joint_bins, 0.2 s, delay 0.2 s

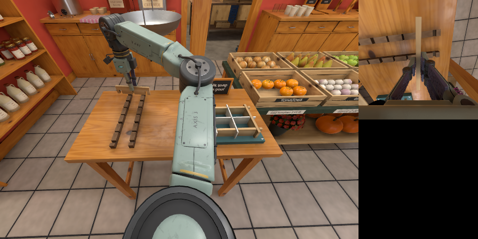R joints 14 107 -86 69 -76 100 -28, 791 231 119, 0 0 -100, 100 -9 0, 9. Torso joints 618. Base. Head 0 48. Camera 235 0 496, 67 0 -74, 0 -100 0

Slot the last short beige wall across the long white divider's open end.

147 130 131 150 133 125 161 0 128 128 128 128 128 128
